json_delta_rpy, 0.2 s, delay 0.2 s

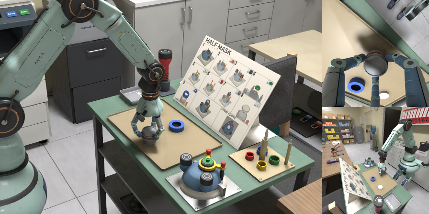R 449 -21 41, 0 0 -100, -18 98 0, 52, tips 0 -34 146, 30 17 146, -30 18 146. Base. Camera -190 -1086 896, 46 72 -52, 85 -52 3

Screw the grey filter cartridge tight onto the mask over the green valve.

{"arm": {"position": {"x": 0.1, "y": 0.0, "z": 3.9}, "rotation": {"roll": -0.1, "pitch": -0.2, "yaw": 0.2}, "grip": 0.26}}
